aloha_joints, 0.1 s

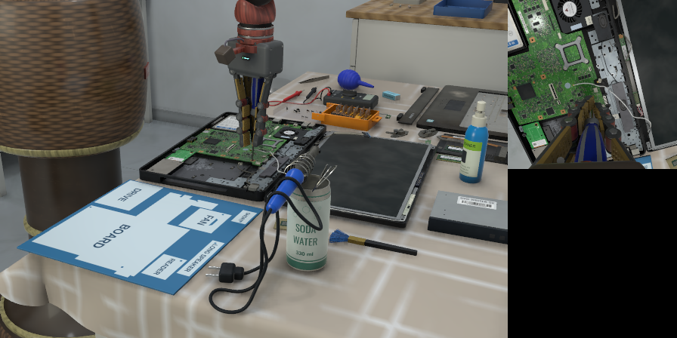R joints 40 30 40 87 0 23 -91, 443 -341 62, -1 0 -100, 78 -62 -1, 11. Torso joints 265. Base. Camera 416 -1443 457, 2 92 -39, 100 -2 1
[0.691, 0.525, 0.696, 1.527, -0.003, 0.395, -1.584, 0.08, 0.265, 0.000, 0.000, 0.000]

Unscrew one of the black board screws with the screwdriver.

[0.691, 0.523, 0.698, 1.532, -0.009, 0.389, -2.102, 0.01, 0.265, 0.000, 0.000, 0.000]
